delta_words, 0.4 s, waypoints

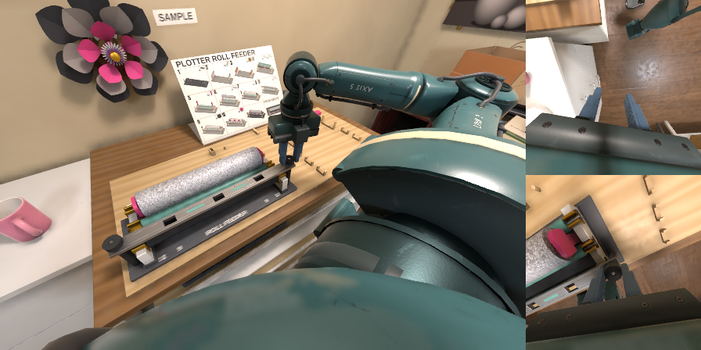R 70 325 386, 0 100 0, 95 0 32, 28. L -418 248 -59, -1 100 0, 26 0 -97, 41. Base. Head -45 45. Camera 1295, 0 71 71, 100 0 0

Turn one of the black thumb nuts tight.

R left 1 up 1 tipaway 0 close 28 L right 32 away 47 ccw 44 B500500500 E501500
